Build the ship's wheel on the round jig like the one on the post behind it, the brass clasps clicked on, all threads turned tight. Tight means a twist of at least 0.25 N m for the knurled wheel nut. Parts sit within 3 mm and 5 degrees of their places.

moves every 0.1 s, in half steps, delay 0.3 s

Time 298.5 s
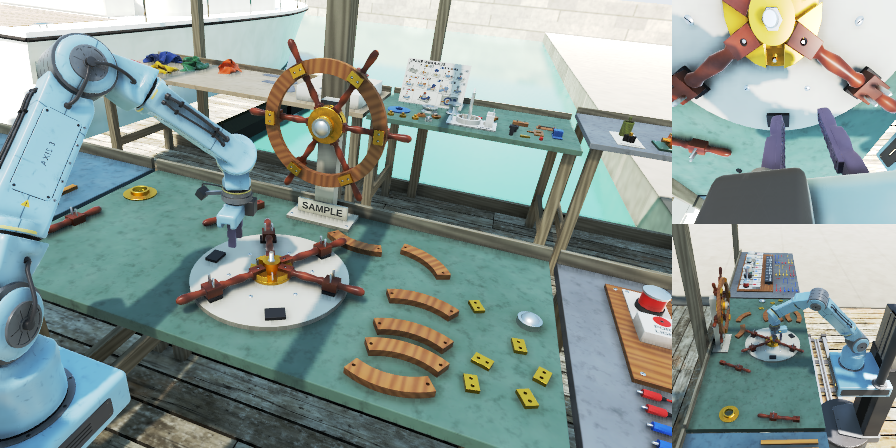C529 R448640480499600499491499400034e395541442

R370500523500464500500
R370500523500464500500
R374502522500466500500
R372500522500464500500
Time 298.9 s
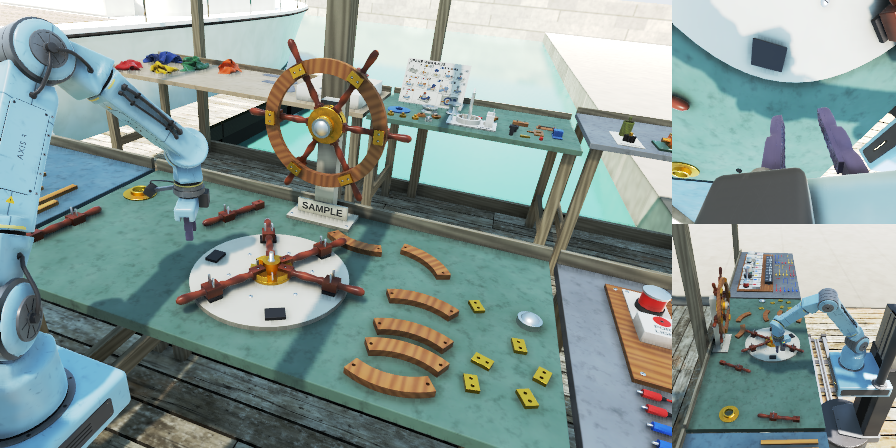C529 R420640484500600499516499401034e380536437

R372500522500464500500
R376500522500466500500
R370500523500466500500
R372500522500466502500e443514497
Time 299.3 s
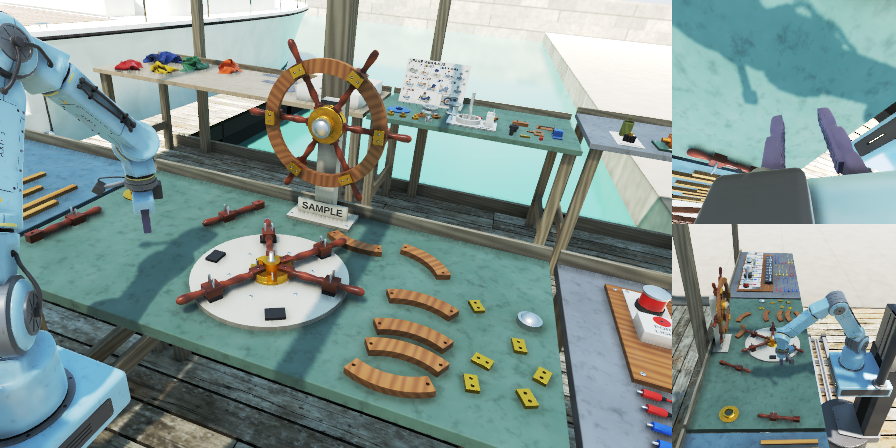C529 R391640489500600499542499409034e368535433

R372502522500466502500
R372502522500468500500
R370500523500468500500
R370502523500470500500
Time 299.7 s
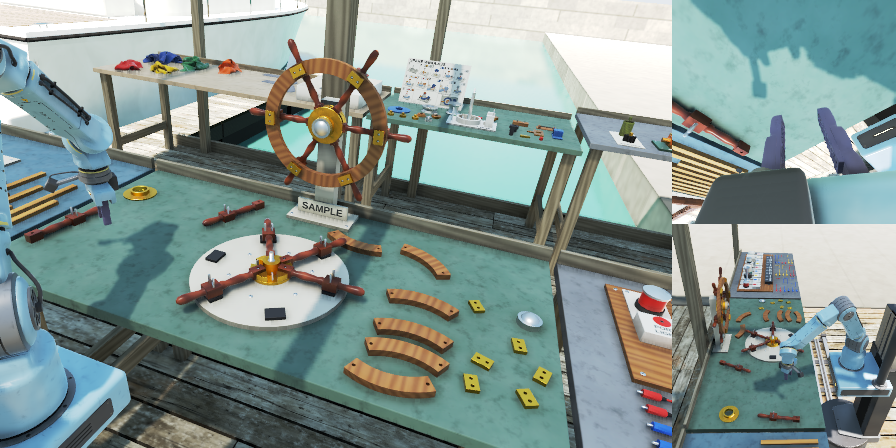C529 R364640493500600499564499423034e356537431

R376510522500472500500
R390524520500476502500
R408538518500480502500
R443542511502488500500
